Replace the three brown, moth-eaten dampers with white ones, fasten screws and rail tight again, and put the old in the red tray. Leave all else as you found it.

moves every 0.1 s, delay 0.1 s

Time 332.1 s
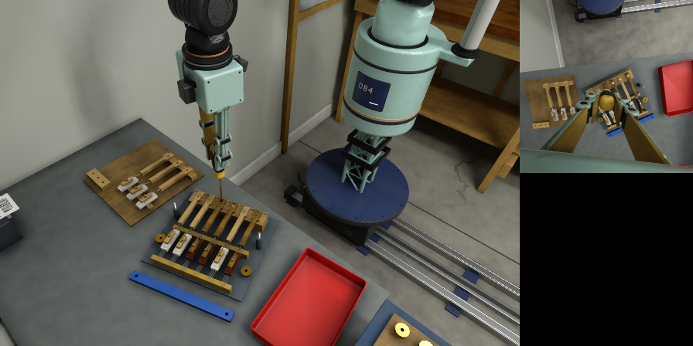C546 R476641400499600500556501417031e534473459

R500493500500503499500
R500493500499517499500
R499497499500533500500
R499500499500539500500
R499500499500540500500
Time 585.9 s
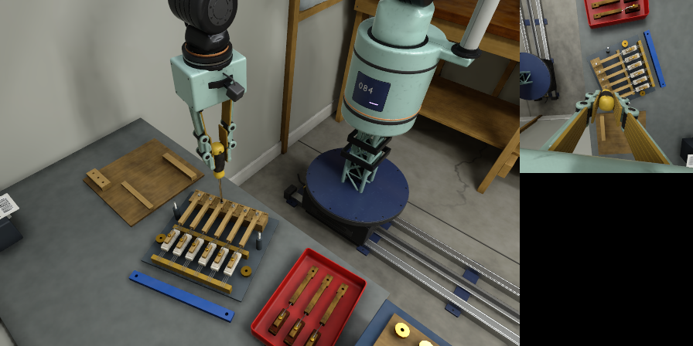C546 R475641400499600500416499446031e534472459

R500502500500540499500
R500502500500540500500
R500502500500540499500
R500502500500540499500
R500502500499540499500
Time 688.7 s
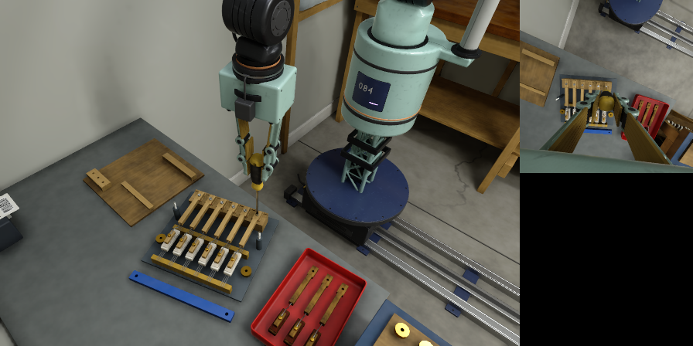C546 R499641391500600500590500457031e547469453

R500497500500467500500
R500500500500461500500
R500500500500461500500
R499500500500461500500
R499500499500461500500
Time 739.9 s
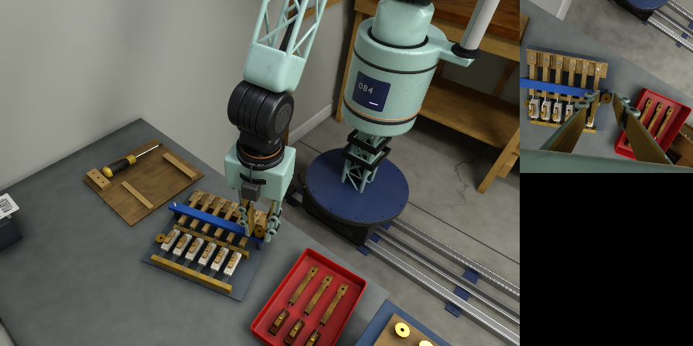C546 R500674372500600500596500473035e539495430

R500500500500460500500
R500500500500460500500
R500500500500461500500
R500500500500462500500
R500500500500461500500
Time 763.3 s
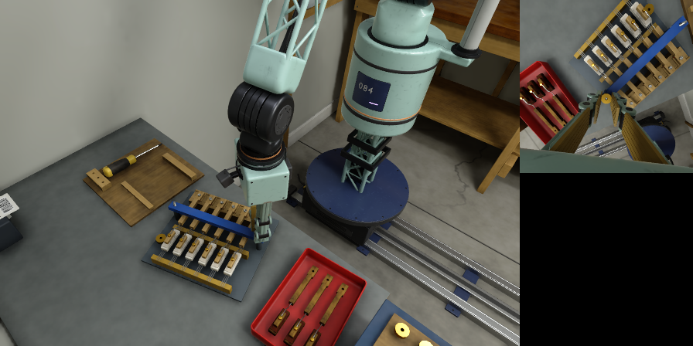C546 R500675372500600500482500598023e539495430

R500500500500540500500
R500500500500540500500
R500500500500539500500
R500500500500540500500
R500500500500541500500
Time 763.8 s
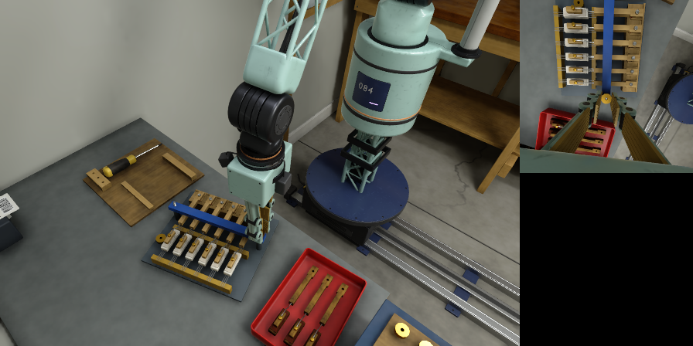C546 R500675372500600500547500588023e539495430

R500499500500541500500
R500499500500541500500
R500499500499540500500
R500499500499540500500
R500499500500532500500
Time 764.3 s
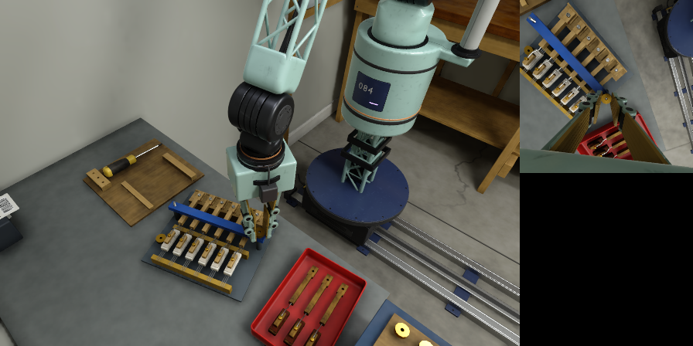C546 R500675372500600499597500523024e539495430

R500499500501516500500
R500499500500505500500
hold
hold
hold
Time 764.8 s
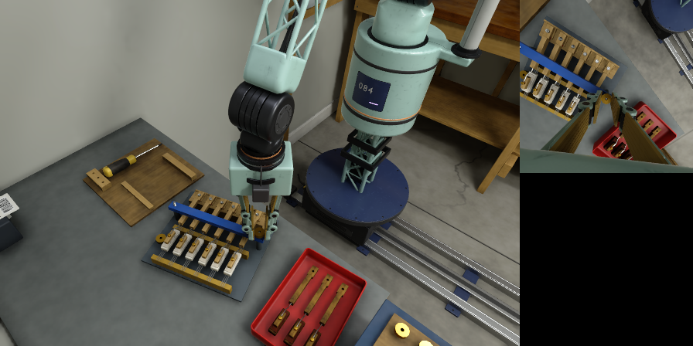C546 R500675372500600499600500502024e539495430

hold
hold
R500498500
hold
hold
R500498500500500500511
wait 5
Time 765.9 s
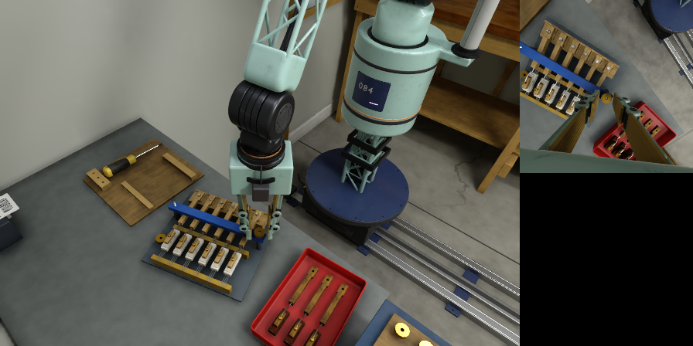C546 R500674372500600499600500502036e539494430

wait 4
R500501500
hold
hold
hold
R500493500500494500500
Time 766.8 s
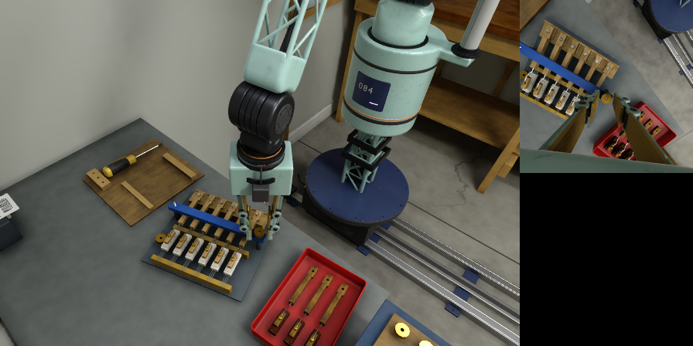C546 R500675372500600500600500502036e539495430

R499486500500486500500
R495484500500476500500
R490488500501468500500
R484494501501465500500
R481497502500464500500
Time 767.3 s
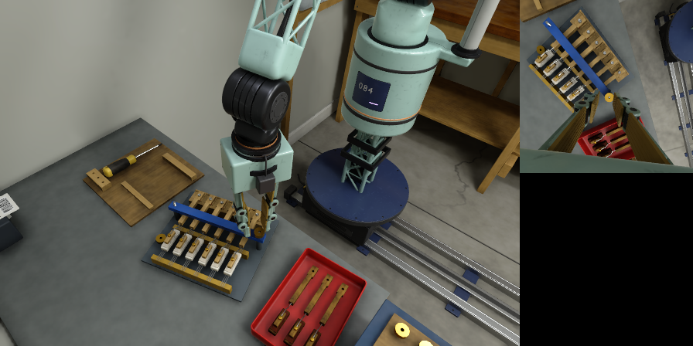C546 R498669372500600500593500536036e540492433

R478500502500464500500
R478500502500464500500
R478501502500463500500
R477500501500463501500
R478500502500464501500
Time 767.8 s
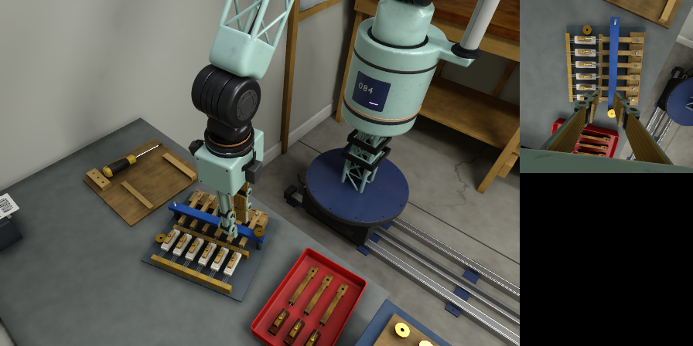C546 R485668373501600500542500591036e533495435

R478500501500464501500
R477500502500463501500
R478500502500464500500
R478500502500464500500
R477500501499463501500
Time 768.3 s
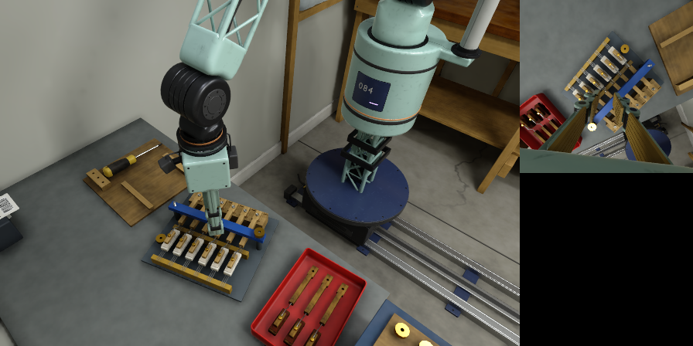C546 R473668374501600500473500596036e526499437

R478501502499463501500
R478500502500464501500
R478501501500464501500
R477500502500463501503
R477500502499463501500
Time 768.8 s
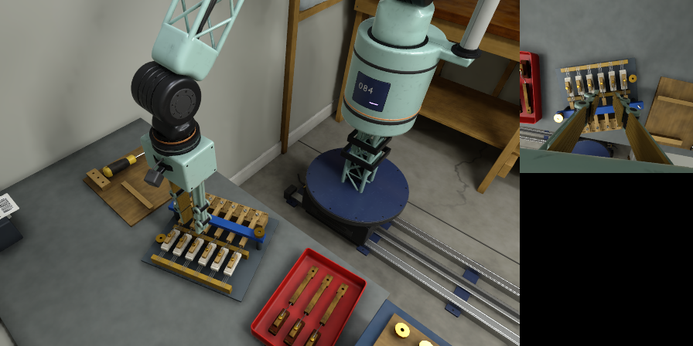C546 R462668375501600500421500561036e520503438

R478500501499464501500
R478500501500464501500
R478500502500464501500
R478501502500464501500
R480501502499464501500
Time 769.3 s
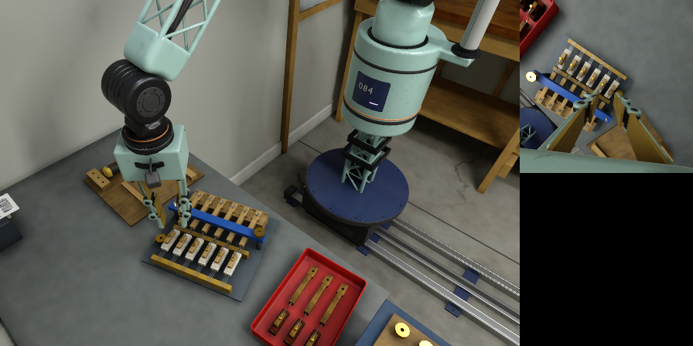C546 R448668376501600500401501488039e513509440

R482504501500464501500
R484506501500464501500
R487511500499464501500
R491514501499464500500
R494515500500466501500
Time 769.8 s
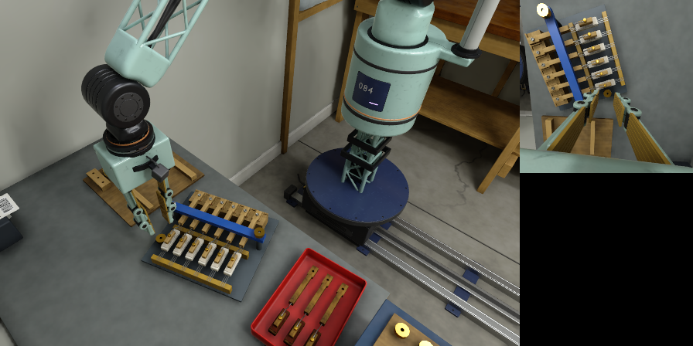C546 R439672376501600500432500426039e508515441

R497517500500470501500
R499519500500482501500
R499518500
R501515500
R501514500
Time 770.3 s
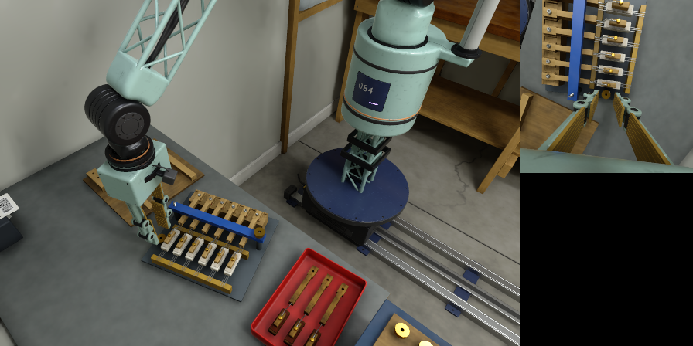C546 R438681376500600500462500407039e505522439

R500509500
hold
hold
hold
R500505501500500500497
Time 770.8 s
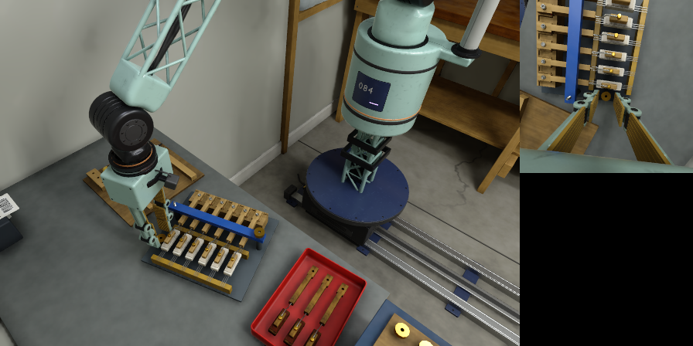C546 R438684376500600500462500408039e504524438

R501510501
R500512501
R500509500
R500505500
hold
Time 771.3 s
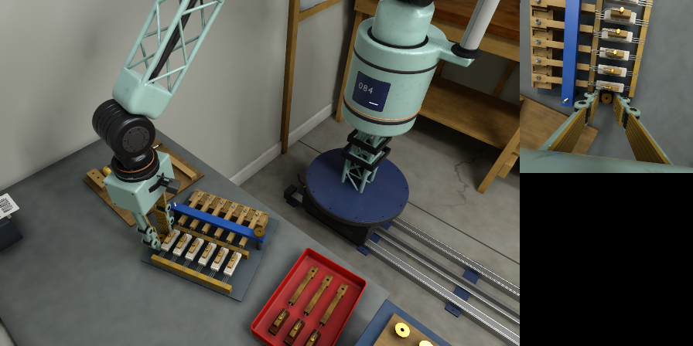C546 R438689377500600500462500408036e504527438

hold
hold
R500500500499500500479
hold
R500500500
hold
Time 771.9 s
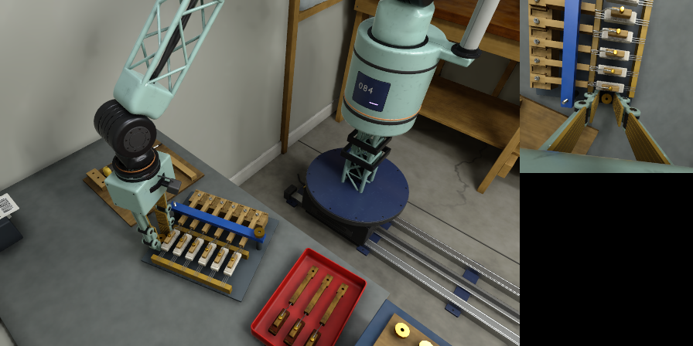C546 R438689377500600499462499408036e503527438

hold
hold
hold
hold
R500491500
R500481500500499500500
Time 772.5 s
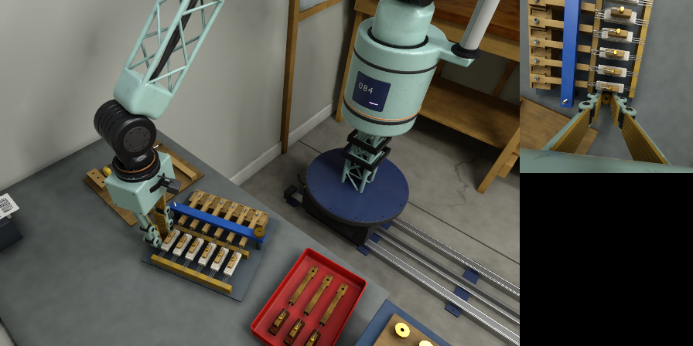C546 R438689377500600499462499408023e503527438

R500473500501497500500
R500470501501494499500
R502468505501483499500
R504467511500470499500
R510475522500465500500
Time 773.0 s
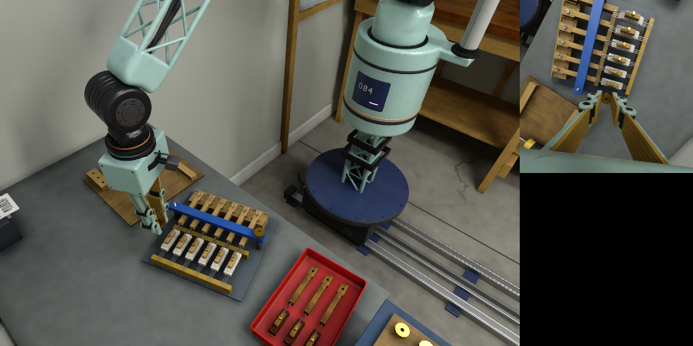C546 R439673378500600500482499402023e507517441

R513485532501464500500
R515495535501466499500
R513502532501470498500
R508508519502479498500
R503510507502489499500
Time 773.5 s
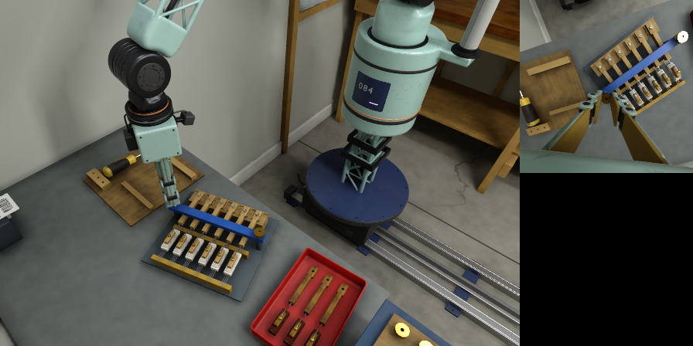C546 R445669394500600498543499410023e510502450

R500508501
hold
R500499499
hold
hold
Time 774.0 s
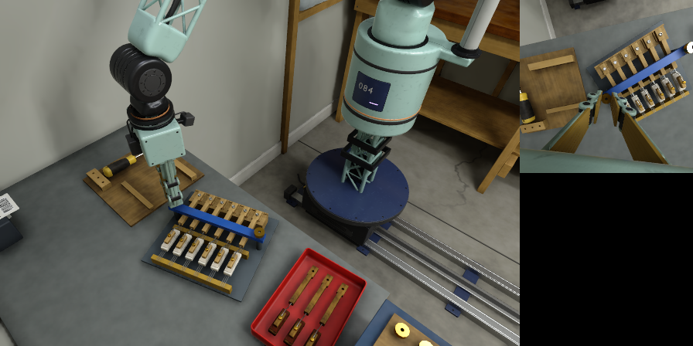C546 R446671395500600500548500412023e509503450

hold
R500502499
R500504499499499500500
R500505499
R500504500
hold
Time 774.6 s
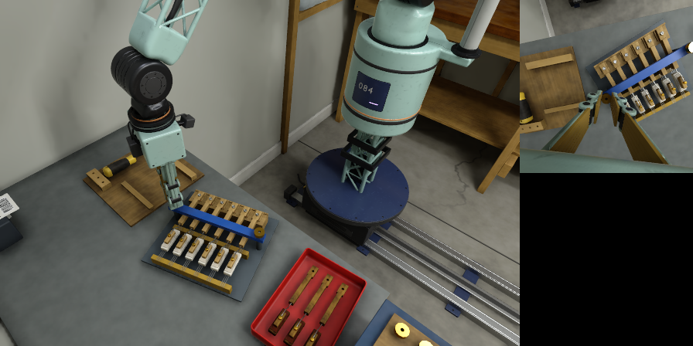C546 R446672394500600500549499413023e509504449

hold
R500500499
R499498498
R499499498
R499502498
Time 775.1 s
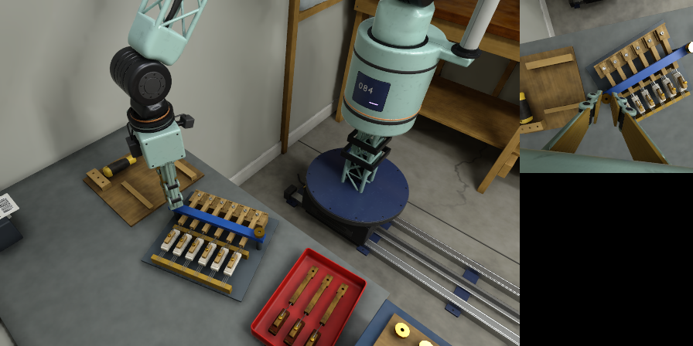C546 R446672394501600500549500413023e508504449

hold
hold
hold
R499504499
R499506499499503501500
R500506499500517501500
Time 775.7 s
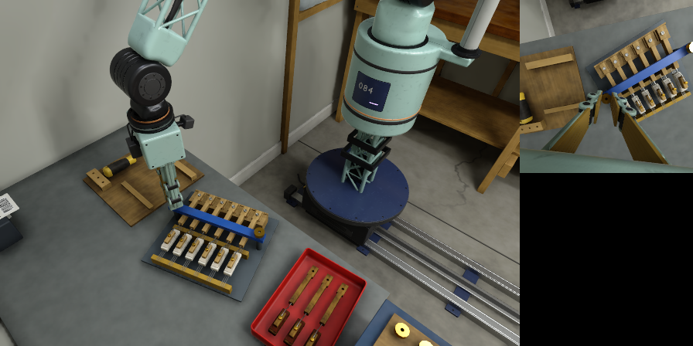C546 R446673394501600500549500413023e508505449

R500502499500533500500
R500501498499539501500
R500501498500540500500
R500501498500541500500
R500501498499541500500
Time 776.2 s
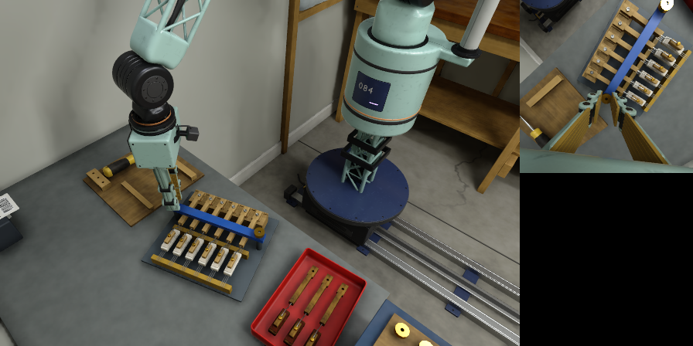C546 R446674395500600500495500400023e508506449

R500501498499541500500
R500501498499541500500
R500501498499540501500
R500501498500540500500
R500501498499541500500
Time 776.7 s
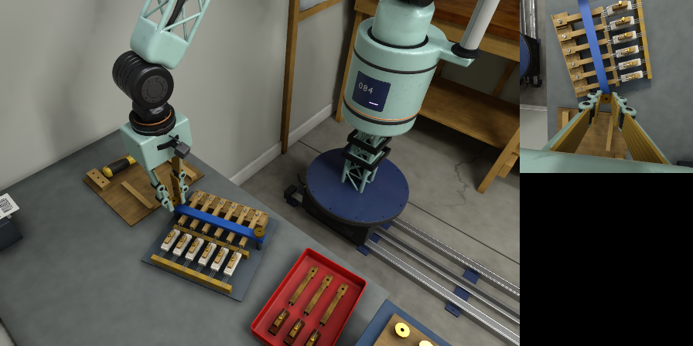C546 R446674395500600500426500433023e508505449

R500501498499541500500
R500501498499540500500
R500501498500540500500
R500501498500541500500
R500501498499541500500
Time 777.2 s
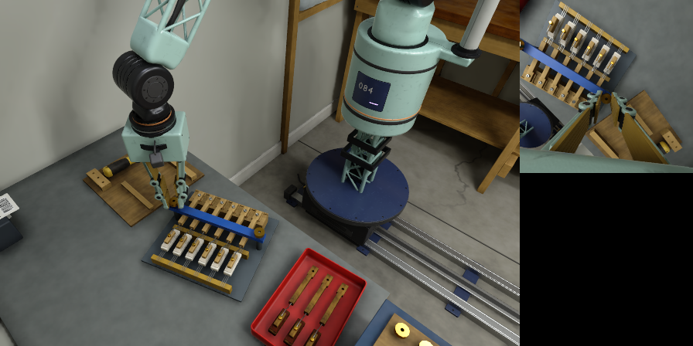C546 R446674395500600500400500496023e508506448

R500501499499540501500
R500501499500540500500
R500501498500541500500
R500501499499541500500
R500501499499540500500
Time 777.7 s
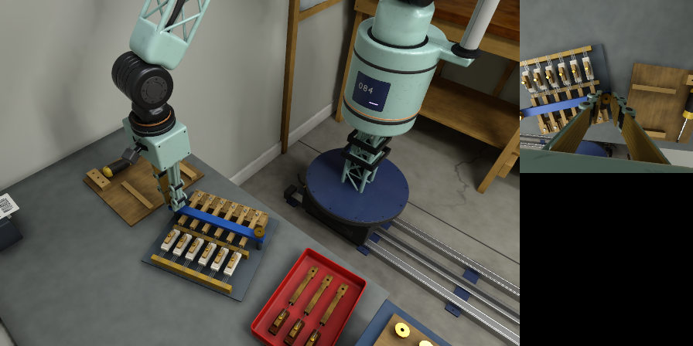C546 R446674395500600501426500567023e508506448

R500501499500540500500
R500501499500541500500
R500501499499541500500
R500501499500541500500
R500501499500540500500
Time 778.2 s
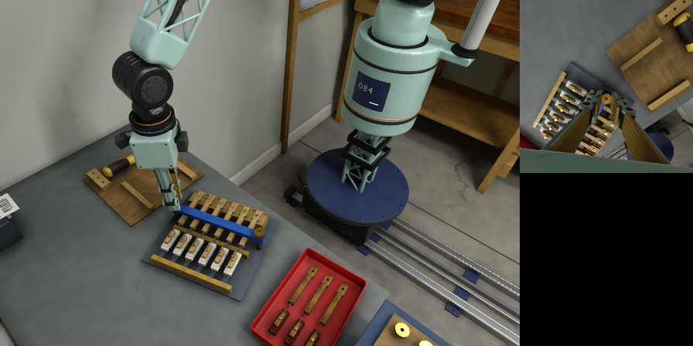C546 R446674395500600500502500600023e508505449

R500501499499540500500
R500501499499540500500
R500501499500540500500
R500501499500540500500
R500501499499540500500
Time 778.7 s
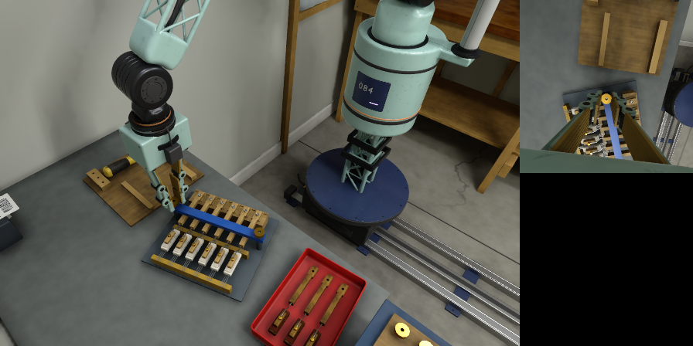C546 R446674395500600501572499570023e508506448

R500501499499540500500
R500501499500541500500
R500501499500541500500
R500501499500540500500
R500500499500540500500
